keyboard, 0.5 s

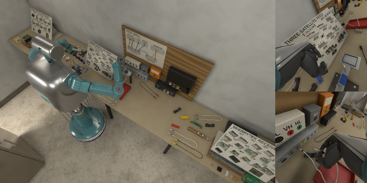R -92 1271 1018, -4 90 43, 89 22 -39, 0, tips 18 35 106, 19 56 108, 7 44 63. L -607 1239 1221, 11 97 -24, -91 0 -41, 10, tips 17 -29 107, 18 -65 107, 6 -43 74. Base. Camera 1418, 0 84 54, 100 -1 0

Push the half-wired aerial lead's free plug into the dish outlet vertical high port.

R> d23 r11 w52 i1 e10 j1
